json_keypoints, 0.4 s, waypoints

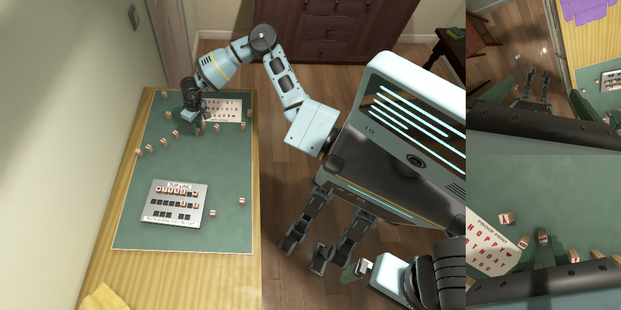R 77 -699 70, 1 1 -100, 100 -1 1, 31. L 432 9 446, 0 0 -100, 0 -100 0, 110. Base. Camera 596 -184 949, -46 -29 -84, -54 84 0
{"right": {"points": [74.8, -699.8, 189.6, 50.9, -699.0, 69.3, 102.2, -699.2, 70.0]}, "left": {"points": [431.9, 9.5, 565.8, 432.0, -55.5, 445.8, 431.9, 74.5, 445.7]}, "base": [0.0, 0.0, 0.000]}

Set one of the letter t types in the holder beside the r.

{"right": {"points": [74.7, -700.2, 165.1, 50.5, -700.2, 44.8, 101.7, -699.5, 45.5]}, "left": {"points": [432.1, 9.6, 565.8, 432.2, -55.4, 445.8, 432.1, 74.6, 445.8]}, "base": [-0.1, 0.0, 0.000]}
